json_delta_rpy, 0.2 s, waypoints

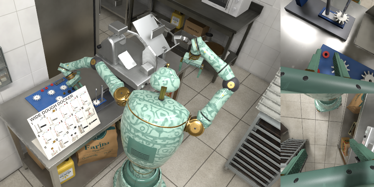R 338 -85 458, 0 0 -100, 0 100 0, 110. L 198 629 57, -3 -67 -74, -100 3 1, 31. Base. Camera -979 -215 1498, 67 22 -71, 40 -91 11

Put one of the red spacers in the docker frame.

{"right": {"position": {"x": -0.3, "y": 0.3, "z": 0.1}}, "left": {"position": {"x": -0.1, "y": -2.0, "z": -3.5}, "rotation": {"roll": 0.0, "pitch": -0.1, "yaw": 0.0}}}
